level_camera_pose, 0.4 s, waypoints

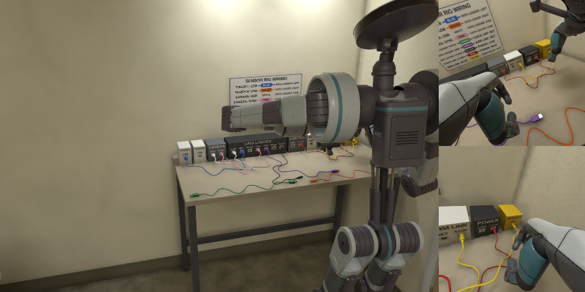R 745 703 1890, -22 96 14, 54 0 84, 11, tips 24 36 133, 26 81 135, 9 54 93. L 542 701 1686, 24 97 6, 22 1 -98, 10, tips 24 -37 133, 26 -80 136, 8 -54 93. Base. Camera 817, -1 36 93, 100 2 0
R686676723478596514554500584011t500500500i500500500m500500500 L636675671524597506522501402010t500500500i500500500m500500500 B500500500

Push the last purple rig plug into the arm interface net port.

R686676722478597514554500584011 L635675671525597506522501402010 B502493498
